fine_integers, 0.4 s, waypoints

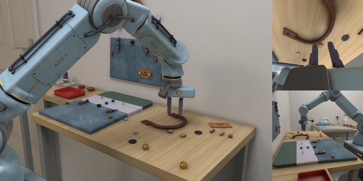R 602 -177 66, 0 0 -100, 48 -88 0, 25. Camera -172 -667 393, 74 62 -27, 64 -77 -1
60154,-17691,6617,-30406,-7738,-17,2548

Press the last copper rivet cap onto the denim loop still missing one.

64194,-33415,5959,-28869,-12331,-11,2549
